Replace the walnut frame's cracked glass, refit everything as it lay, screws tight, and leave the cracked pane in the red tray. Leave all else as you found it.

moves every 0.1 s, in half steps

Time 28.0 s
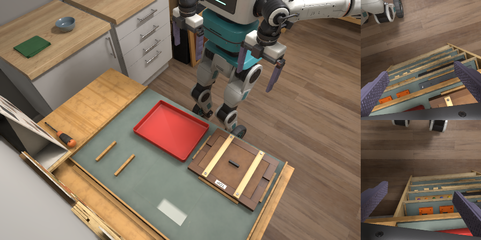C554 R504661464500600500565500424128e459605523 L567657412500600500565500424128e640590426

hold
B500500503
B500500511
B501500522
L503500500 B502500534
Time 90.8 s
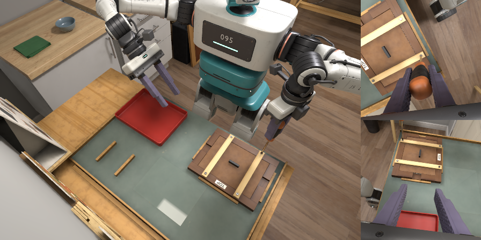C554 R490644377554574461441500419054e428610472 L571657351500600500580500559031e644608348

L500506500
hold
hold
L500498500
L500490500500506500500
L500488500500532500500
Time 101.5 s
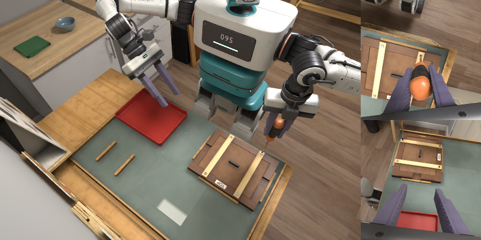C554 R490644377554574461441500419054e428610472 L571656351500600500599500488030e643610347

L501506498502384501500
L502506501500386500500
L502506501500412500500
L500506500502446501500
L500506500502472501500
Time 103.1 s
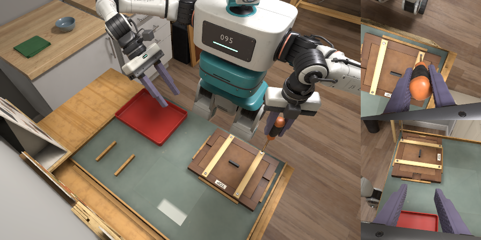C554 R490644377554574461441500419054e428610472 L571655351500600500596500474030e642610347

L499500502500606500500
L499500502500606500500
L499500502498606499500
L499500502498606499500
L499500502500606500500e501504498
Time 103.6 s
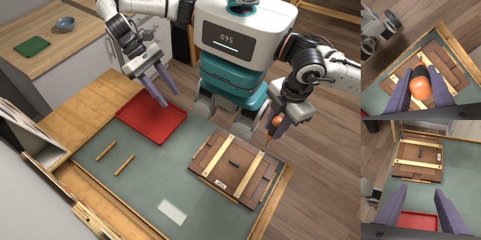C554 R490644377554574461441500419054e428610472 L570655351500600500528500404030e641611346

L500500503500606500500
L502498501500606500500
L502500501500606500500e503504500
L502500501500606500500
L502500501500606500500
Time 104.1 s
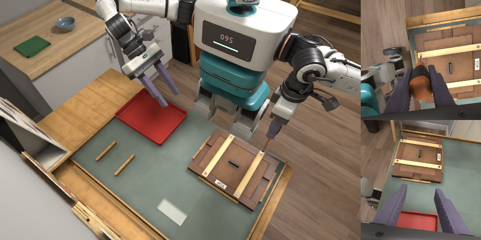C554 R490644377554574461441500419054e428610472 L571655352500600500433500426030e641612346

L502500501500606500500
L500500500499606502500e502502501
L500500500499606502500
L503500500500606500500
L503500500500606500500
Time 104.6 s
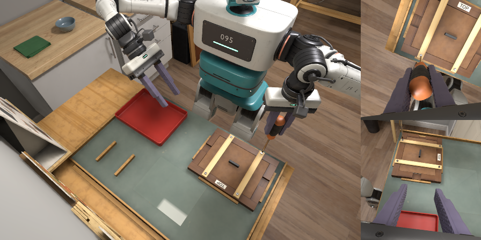C554 R490644377554574461441500419054e428610472 L571655352500600500402500518030e641614345

L501498498500606500500
L501498498500604500500e500502500
L500502500500596500500
L500506500500560500500
L500512500
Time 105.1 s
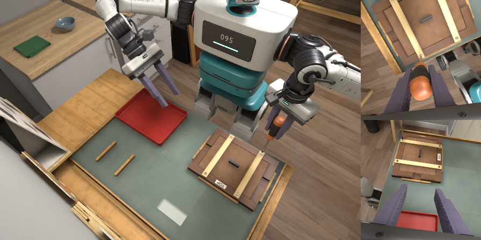C554 R490644377554574461441500419054e428610472 L571656352500600500442500581030e641615345

L500510500500486500500
L502508501500460500500
L500506500500428500500
L499506502500400500500
L499506502501388498500e503490502
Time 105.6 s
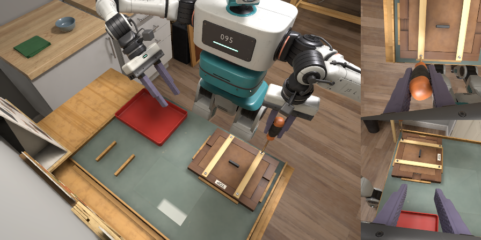C554 R490644377554574461441500419054e428610472 L571656352500600500405500532030e641615345

L497506500501384498500
L497506500502384501500
L500506500500384500500
L498506499500384500500
L498506499501384498500e503492502
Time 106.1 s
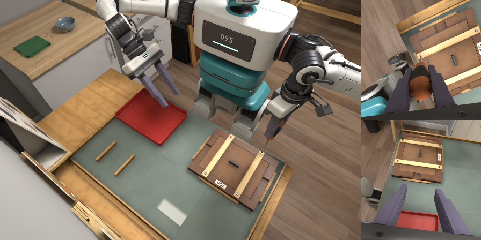C554 R490644377554574461441500419054e428610472 L571656352500600500428500431030e641614345

L498506499502384501500
L498506499500384500500
L498506499500384500500
L500506497500384500500
L500506497502384501500e507496505
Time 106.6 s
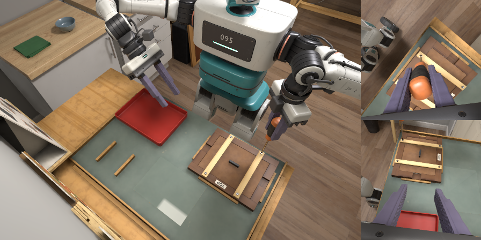C554 R490644377554574461441500419054e428610472 L570656351500600500529500404030e641612346

L501506498502382501500
L501506498500384500500
L501506498501384498500e505492503
L501506498503384500500
L503506500500384500500
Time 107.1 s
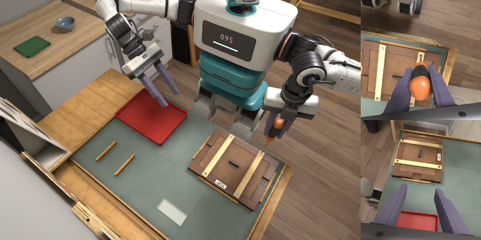C554 R490644377554574461441500419054e428610472 L571656351500600500598500482030e642610347

L503506500500384500500
L503506500500384500500
L503506500500384500500e504494505
L503506500500388500500
L502506501500414500500
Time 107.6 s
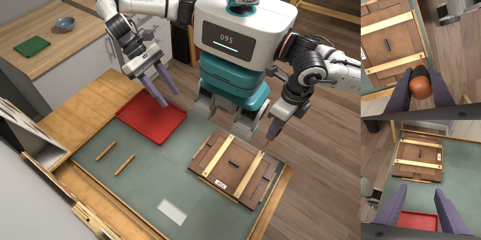C554 R490644377554574461441500419054e428610472 L571656351500600500564500577030e643609348

L500506500500446500500
L500506500500472500500
hold
hold
L501500498
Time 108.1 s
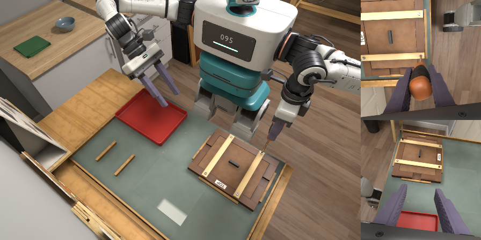C554 R490644377554574461441500419054e428610472 L571656351500600500550500587030e643609348

L500490500
L499470502500508500500
L496458502500520500500
L492472504500546500500
L489490509500574500500e485490494
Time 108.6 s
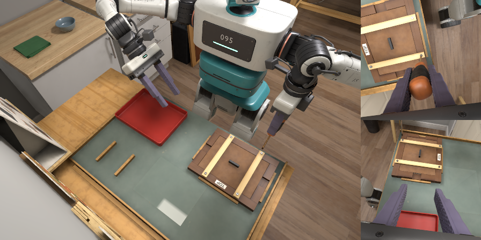C554 R490644377554574461441500419054e428610472 L570650352500600500571500571030e641607347

L485498511500594500500e487492494
L484500513500604500500e481494492
L484500513500608500500
L484498513500608500500
L484498513500608500500
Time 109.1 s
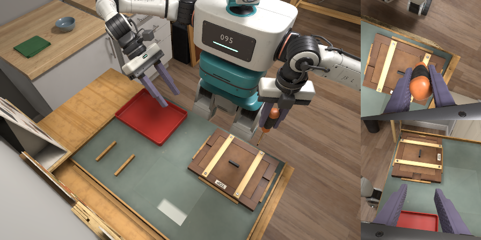C554 R490644377554574461441500419054e428610472 L565649355500600500598500478030e637606344

L484500513500608500500
L484500513500608500500e480498491
L484500513500608500500e477496491
L484498513500608500500e475500490
L484500513500610500500e474504489
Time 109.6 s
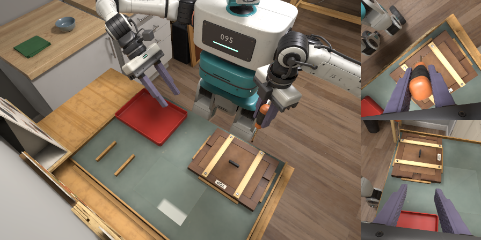C554 R490644377554574461441500419054e428610472 L561649359500600500530500405030e630606341

L484500513500610500500e474506489
L484498513500608500500e474506489
L482498512500608500500e477494494
L482500512500608500500e483490496
L484500513499608502500e482498494
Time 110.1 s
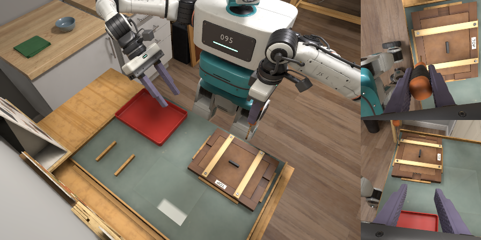C554 R490644377554574461441500419054e428610472 L556649362500600500433500426030e623606339

L484498513500608503500e482494497
L484498513500608500500e482496494
L484498513500608500500e480490498
L484500513500610500500e480490498
L484500513502610501500e477494498
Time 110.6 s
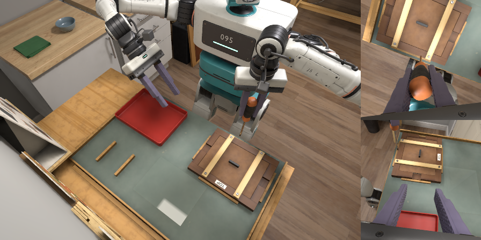C554 R490644377554574461441500419054e428610472 L551649366500600500402500521030e618604338

L484498513500608503500e483492500
L484498513499606502500e478498497
L484498513499602502500e477494498
L485500511500592500500e483490500
L490500507500570500500e486496500
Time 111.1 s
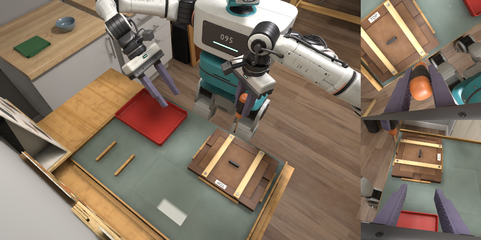C554 R490644377554574461441500419054e428610472 L547649369500600500459500591030e612602337

L494498505500548500500e490504497
L496500502502524501500e494506498
hold
L500500500500500500500
hold
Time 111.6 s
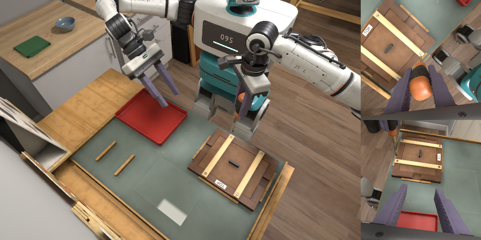C554 R490644377554574461441500419054e428610472 L546649370500600500474500597030e611603337

L500502500
L500516500
L500532500
L501532498
L501524498
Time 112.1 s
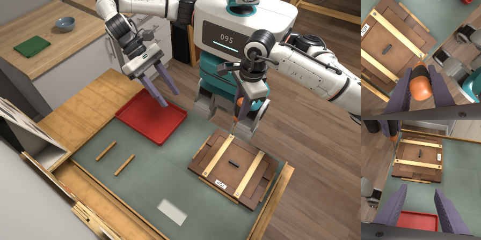C554 R490644377554574461441500419054e428610472 L546655370500600500474500597030e611606336

L500518500
L500516503500498500500
L500510500500484500500
L500508500501462498500e503492502
L500508500501428498500e507484505
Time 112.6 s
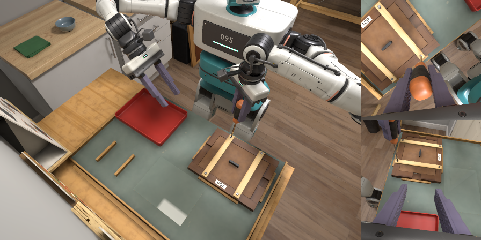C554 R490644377554574461441500419054e428610472 L546657370500600500454500589030e611606336

L500508503501398498500e507484505
L500506503500386500500e505482506
L500506503500384500500
L499504502501382498500
L499504502503382500500e504480508
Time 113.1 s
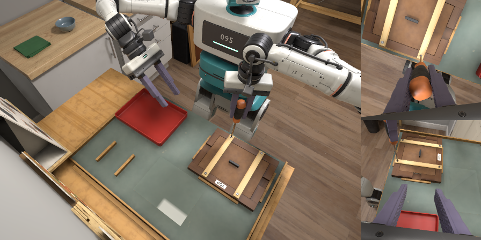C554 R490644377554574461441500419054e428610472 L546657370500600500400500501030e613601338

L500504500503384500500
L500504500501384498500e506478509
L497504500501384498500
L498504499501384498500e503476510
L498504499501384498500
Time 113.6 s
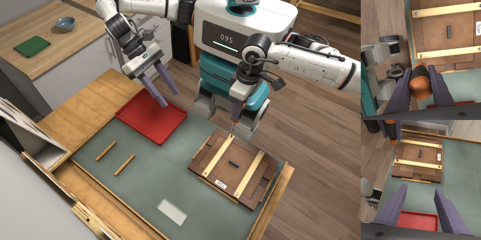C554 R490644377554574461441500419054e428610472 L545657370500600500454500411030e614594340

L501506498500382500500
L501504498500382500500e506478512
L501504498501384498500
L501506498501384498500e505476513
L501506498501384498500
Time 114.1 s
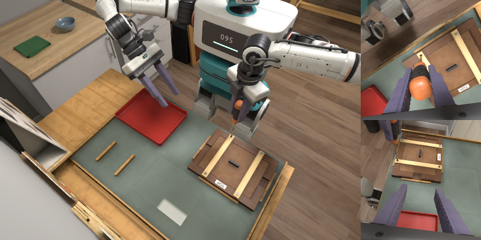C554 R490644377554574461441500419054e428610472 L545657369500600500559500419030e616588344

L503506500500384500500e506476516
L503504500500384500500
L503506500501382498500e504476515
L503506500503388500500
L503506500500416500500
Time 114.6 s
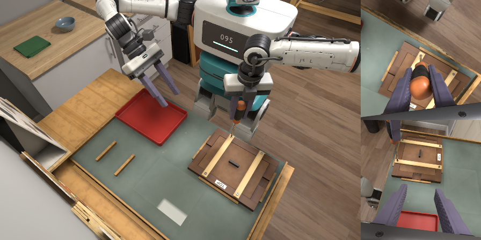C554 R490644377554574461441500419054e428610472 L546657369500600500599500511030e617582348

L502506501500446500500e502484511
L502506501500472500500
hold
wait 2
L500496500
L498490499503506500500
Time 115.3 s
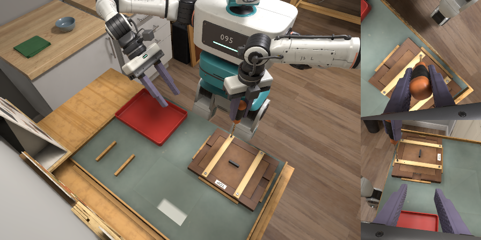C554 R490644377554574461441500419054e428610472 L546657369500600499596500529030e618579350

L498488499501532498500
L500494500500564500500
L497498500500588500500e498518486
L497500500500600500500
L499500502500604500500
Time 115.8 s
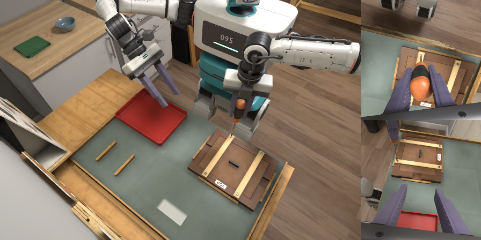C554 R490644377554574461441500419054e428610472 L545655369500600500594500466030e617584347

L499500502500606500500e495520487
L500500500500606500500
L499500502500606500500
L499500502500606500500e494518488
L500500503500604500500
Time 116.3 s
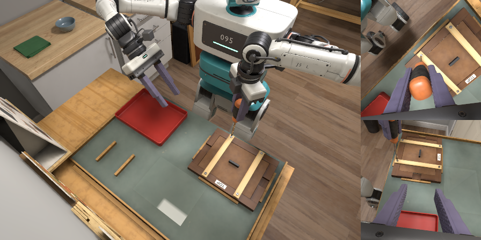C554 R490644377554574461441500419054e428610472 L545655369500600500520500402030e615590343

L500500503500604500500
L502500501500606500500e495520489
L502500501499606502500
L502500501499606502500
L502500501500606500500e496518492
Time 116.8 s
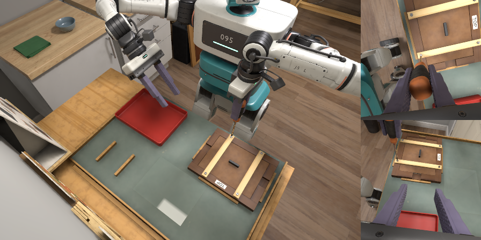C554 R490644377554574461441500419054e428610472 L545655370500600500428500431030e614596340

L502500501500606500500
L502498501500606500500
L503500500500606500500e495518494
L501500498500606500500
L501500498500606500500
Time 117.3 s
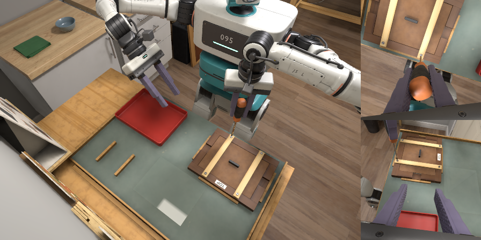C554 R490644377554574461441500419054e428610472 L546655370500600500403500525030e612601338

L501500498500606500500e495518494
L501500498500606500500
L500500500500606500500
L501502498500598500500e496516495
L501506498500560500500
